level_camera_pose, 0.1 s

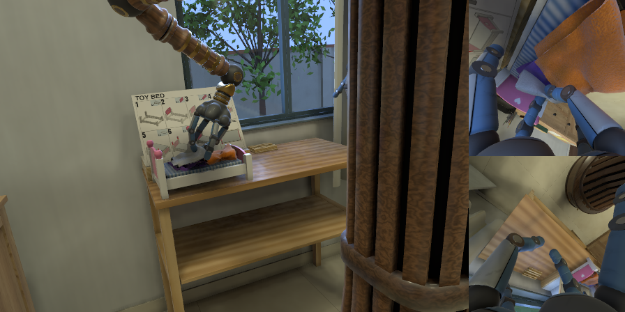R 468 154 1238, -16 98 -6, -92 -17 -34, 22, tips 0 -21 179, 146 0 157, 0 21 179, -144 0 159. L -148 259 1094, -49 85 -18, 80 52 29, 0, tips 0 6 179, 116 0 177, 0 -14 179, -115 0 177. Base. Camera 1144, -2 26 97, 100 8 0
R617538560484598494408483466022t500500500i500500500m500500500r500500500 L463565523451585482580552529000t500500500i500500500m500500500r500500500 B500500500

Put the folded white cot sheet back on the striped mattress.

Rt500499500r498500499 L465566524451585482580552529000t500489494m500517490r500500501
